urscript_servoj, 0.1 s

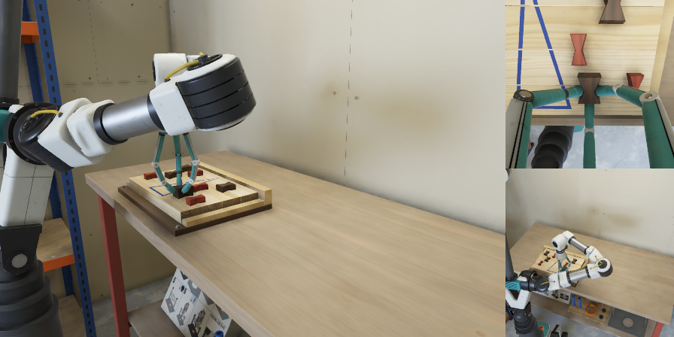R joints 144 71 -113 135 -69 93 11, 343 -231 919, 0 0 -100, -63 -77 0, 18, tips 0 -16 199, 13 7 199, -12 6 199. Torso joints 198. Base. Camera -182 -1017 1215, 69 68 -26, 70 -71 -2
servoj([2.5180, 1.2308, -1.9711, 2.3481, -1.1980, 1.6280, 0.1951])
rq_move(229)
set_thumb([0.000, -0.016, 0.199])
set_index([0.013, 0.007, 0.199])
set_middle([-0.012, 0.006, 0.199])
set_torso([0.198])
set_base([0.000, 0.000, 0.0000])

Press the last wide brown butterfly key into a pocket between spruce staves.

servoj([2.5136, 1.2316, -1.9726, 2.3497, -1.2025, 1.6249, 0.1955])
rq_move(251)
set_thumb([0.000, -0.008, 0.196])
set_index([-0.001, -0.001, 0.194])
set_middle([0.001, 0.000, 0.194])
set_base([0.000, 0.000, -0.0001])
